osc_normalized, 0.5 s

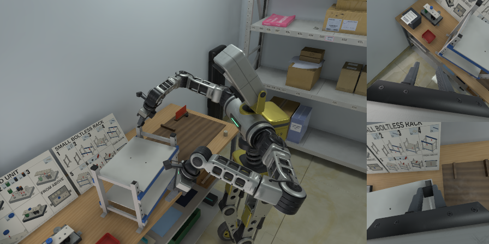R 523 -288 1142, 38 -32 -87, -65 -76 0, 25. L 490 281 1183, 51 -18 -84, -34 -94 0, 43. Base. Camera 594 955 1943, -20 -81 -55, -97 26 -3

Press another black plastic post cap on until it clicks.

[0.088, -0.087, -0.091, 0.000, 0.000, 0.000, 1.00, 0.000, 0.000, 0.000, 0.000, 0.000, 0.000, 0.22, 0.000, 0.000, 0.000]
